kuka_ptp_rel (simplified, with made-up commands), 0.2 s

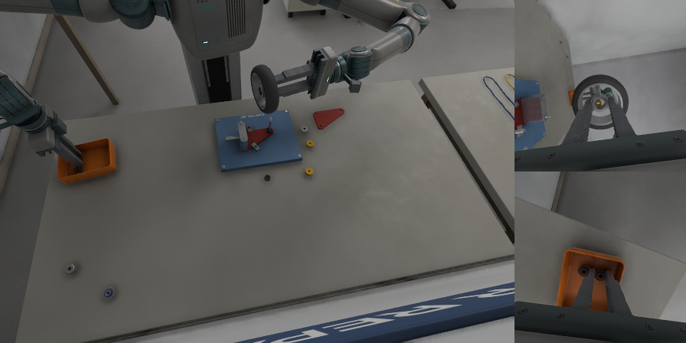R joints 50 108 -63 129 92 -73 -67, 310 -558 805, 0 0 -100, -100 0 0, 22. L joints 66 57 -70 131 148 -21 23, 453 18 1020, 0 -100 0, 0 0 100, 34. Torso joints 563. Base. Camera 896 -216 1508, -42 20 -88, 38 92 2

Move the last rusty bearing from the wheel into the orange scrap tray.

R: PTP_REL {A1 0.56, A2 0.43, A3 1.94, A4 0.08, A5 1.66, A6 -1.90, A7 -0.30}
L: GRIP(0.0)
